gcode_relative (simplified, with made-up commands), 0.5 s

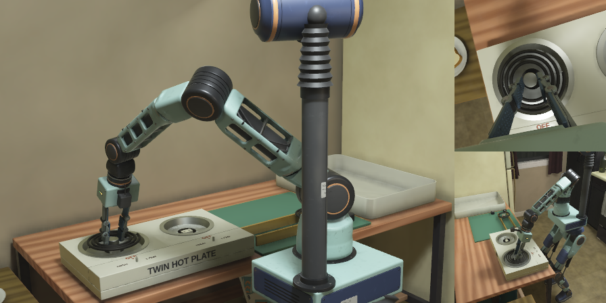R 543 298 101, 36 -1 -93, -5 -100 0, 32. Base. Camera -1010 1008 741, 79 -56 -24, -58 -81 -3

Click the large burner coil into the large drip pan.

G91 G1 X-0.1 Y-0.2 Z-21.1 A0.0 B0.0 C0.0 S23.0
